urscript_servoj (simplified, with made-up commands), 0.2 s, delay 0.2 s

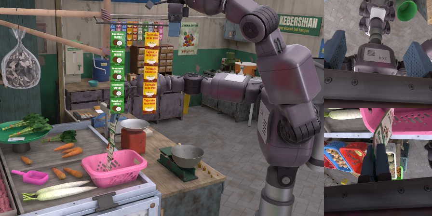R joints 87 36 -80 40 -78 69 -106, 816 -199 1149, 24 20 -95, -77 -56 -31, 2. L joints 153 38 -128 58 -22 105 -146, 526 68 1617, 0 0 -100, 0 -100 0, 94. Torso joints 319. Camera 455 1396 1727, 7 -95 -30, -99 -9 5
right: servoj([1.5121, 0.6230, -1.3923, 0.7015, -1.3535, 1.2052, -1.8566])
right: rq_move(250)
left: servoj([2.6693, 0.6556, -2.2264, 1.0047, -0.3870, 1.8346, -2.5401])
left: rq_move(0)
set_torso([0.319])

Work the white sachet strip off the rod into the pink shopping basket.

right: servoj([1.5113, 0.6259, -1.3913, 0.7065, -1.3537, 1.2009, -1.8551])
right: rq_move(255)
